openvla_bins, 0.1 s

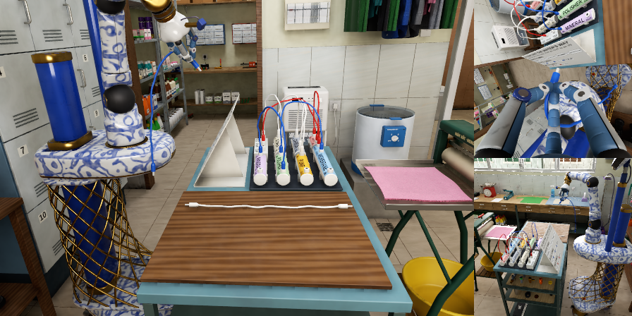R -141 -303 964, 28 45 85, -69 71 -15, 0, tips 0 -8 148, 5 4 147, -8 7 148. Base. Camera 1345, -4 -93 -37

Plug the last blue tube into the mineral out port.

128 128 128 128 128 128 0 128 128 128 128 128 128 128 128 128 128 131 128
